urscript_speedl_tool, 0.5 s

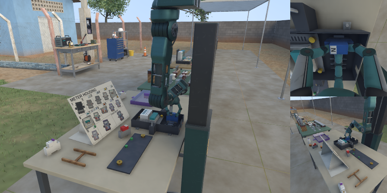R 182 583 1233, 1 100 3, 65 2 -76, 26, tips 0 -31 151, 28 16 151, -1 1 140. Base. Camera 646, 0 34 94, 100 0 0

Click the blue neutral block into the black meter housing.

speedl(in_tool([0.006, -0.005, -0.019, 0.04, 0.05, 0.00]), a=5)
rq_move(236)
set_thumb([0.000, 0.013, -0.012])
set_index([-0.015, -0.007, -0.019])
set_middle([0.015, -0.009, -0.016])
set_base([0.000, 0.000, 0.000])
